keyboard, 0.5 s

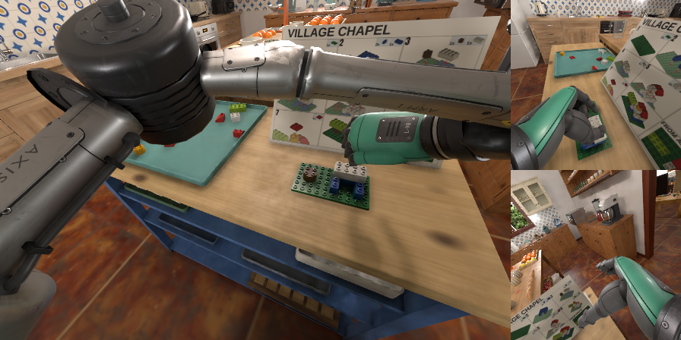R 394 -84 142, -22 54 81, 97 1 26, 96, tips 15 -12 123, 21 106 124, 4 106 125, -13 107 122, -28 104 102. L 186 226 286, 25 79 55, 91 1 -42, 16, tips 15 -25 124, 15 -69 125, 6 -43 74, -10 -40 66, -22 -39 59. Base. Head 16 26. Camera 339, -6 69 72, 100 9 0

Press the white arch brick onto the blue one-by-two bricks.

L> x1 B -7 37 -6.1
